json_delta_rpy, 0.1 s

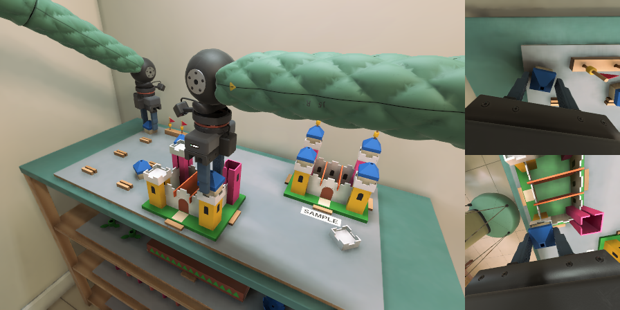R 603 77 141, -1 0 -100, 100 2 -1, 42. L 906 548 45, 0 0 -100, -22 -98 0, 53. Base. Camera 259 -134 441, 78 37 -51, 46 -89 5

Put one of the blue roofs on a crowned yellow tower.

{"right": {"position": {"x": -1.0, "y": -0.1, "z": 0.0}, "grip": 0.37}, "left": {"position": {"x": 0.2, "y": 0.0, "z": -1.3}}}
